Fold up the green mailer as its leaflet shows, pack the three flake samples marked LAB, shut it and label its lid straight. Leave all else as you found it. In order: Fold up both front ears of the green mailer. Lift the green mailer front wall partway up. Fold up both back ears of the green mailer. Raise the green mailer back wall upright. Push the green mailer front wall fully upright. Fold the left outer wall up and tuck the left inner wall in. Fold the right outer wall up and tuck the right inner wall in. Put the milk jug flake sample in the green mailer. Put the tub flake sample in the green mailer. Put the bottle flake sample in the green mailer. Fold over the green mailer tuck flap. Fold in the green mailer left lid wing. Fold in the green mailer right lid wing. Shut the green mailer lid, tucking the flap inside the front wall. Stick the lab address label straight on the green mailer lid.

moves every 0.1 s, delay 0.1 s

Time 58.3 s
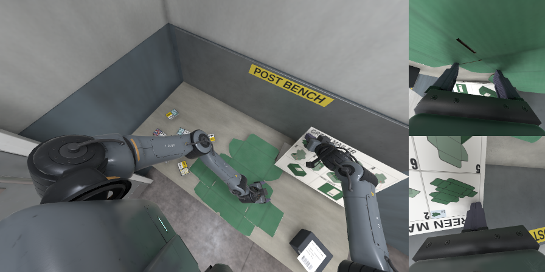C566 R636661322519564574403500524000e589600204 L592717257571570510486500599079e493626296

R505492513 L483524496
R494504495 L483524496
R484514478
R478525467e511529451
R478529469
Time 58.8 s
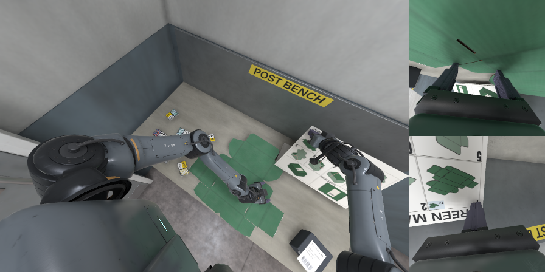C566 R636659323519564575403500524000e589600204 L591717257570570509487500599081e493626296

R492510492
R508492514
R514484525
R514484524
R510486520
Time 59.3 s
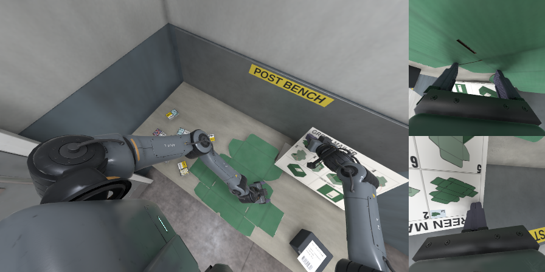C566 R637661322519564574403500524000e589602204 L591717257571570509487500599081e493626296

R505491513
R494502497
R484513480
R478524469e510531452
R477530469
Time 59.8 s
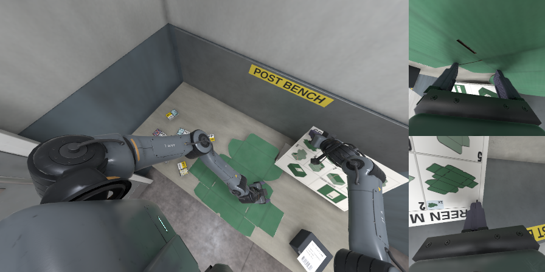C566 R638659323519564575403500524000e588601205 L591717257570570510487500599081e493626296

R490512489
R507492512
R514484524
R515485523
R512487519
